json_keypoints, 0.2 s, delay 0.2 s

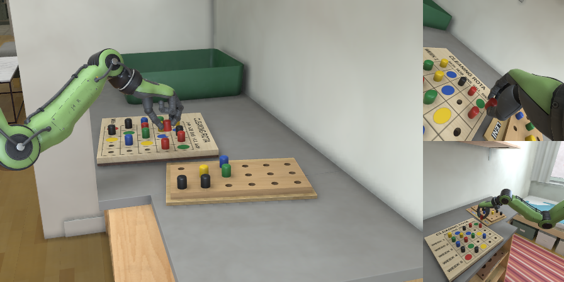R 606 -322 904, 21 -10 -97, 89 -39 23, 15, tips 14 32 124, 24 61 125, 7 62 124, -11 43 55. Base. Camera -211 -1211 1299, 70 63 -35, 66 -75 -1
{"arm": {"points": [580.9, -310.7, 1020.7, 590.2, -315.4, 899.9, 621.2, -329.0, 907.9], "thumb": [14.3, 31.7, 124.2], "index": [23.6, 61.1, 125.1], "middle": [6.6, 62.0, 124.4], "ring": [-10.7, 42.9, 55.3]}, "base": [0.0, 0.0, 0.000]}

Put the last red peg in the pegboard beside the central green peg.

{"arm": {"points": [573.7, -216.9, 1017.1, 590.5, -220.2, 897.9, 609.7, -223.5, 902.4], "thumb": [15.4, 42.4, 121.1], "index": [22.5, 55.4, 123.2], "middle": [6.4, 57.6, 122.7], "ring": [-10.3, 42.5, 55.8]}}
